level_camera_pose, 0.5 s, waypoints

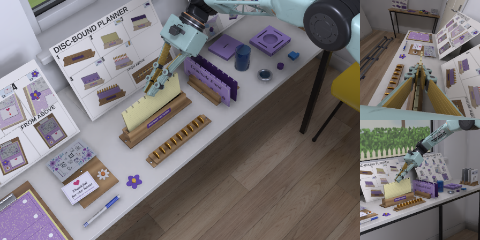R -158 1014 879, -57 62 -53, -68 1 74, 7. Camera 1186, -5 80 59, 100 6 0
R461754470443562447432501574007

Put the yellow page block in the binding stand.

R462759471440557444432501573000
